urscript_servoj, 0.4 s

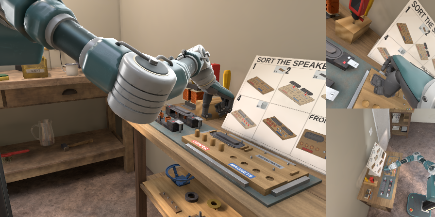R joints 43 51 -51 103 36 -68 46, 583 -212 73, 1 0 -100, 100 -2 1, 17, tips 17 25 107, 17 69 108, 6 43 74, -10 41 65, -21 39 58. Torso joints 728. Base. Camera 58 -802 334, 46 84 -28, 88 -48 0
servoj([0.7488, 0.8870, -0.8982, 1.8018, 0.6343, -1.1853, 0.8084])
rq_move(210)
set_thumb([0.017, 0.025, 0.107])
set_index([0.017, 0.069, 0.108])
set_middle([0.006, 0.043, 0.074])
set_ring([-0.010, 0.041, 0.065])
set_little([-0.021, 0.039, 0.058])
set_torso([0.728])
set_base([0.000, 0.000, 0.0000])

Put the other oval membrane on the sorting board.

servoj([0.7912, 0.6692, -0.9540, 1.8128, 0.4925, -1.3528, 0.9199])
set_thumb([0.017, 0.024, 0.107])
set_middle([0.006, 0.044, 0.074])
set_ring([-0.010, 0.041, 0.066])
set_little([-0.021, 0.039, 0.059])
set_base([0.000, 0.000, -0.0003])
